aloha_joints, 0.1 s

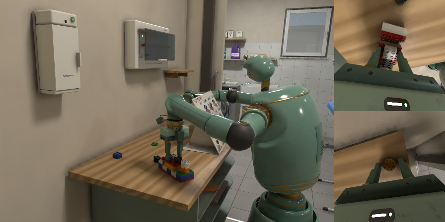R joints 110 22 -94 61 -124 81 14, 758 -161 841, 40 4 -91, 9 -100 -1, 49. L joints 106 102 -76 119 -128 126 -50, 371 496 890, 1 1 -100, -39 -92 -1, 45. Torso joints 156. Base. Camera -151 1340 1276, 54 -82 -20, -83 -56 2
[1.857, 1.788, -1.319, 2.084, -2.236, 2.192, -0.864, 0.41, 1.919, 0.375, -1.639, 1.059, -2.158, 1.407, 0.242, 0.45, 0.156, 0.000, 0.000, 0.000]

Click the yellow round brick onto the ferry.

[1.857, 1.789, -1.319, 2.084, -2.236, 2.191, -0.864, 0.41, 1.918, 0.377, -1.637, 1.060, -2.156, 1.409, 0.246, 0.11, 0.156, 0.000, 0.000, 0.000]
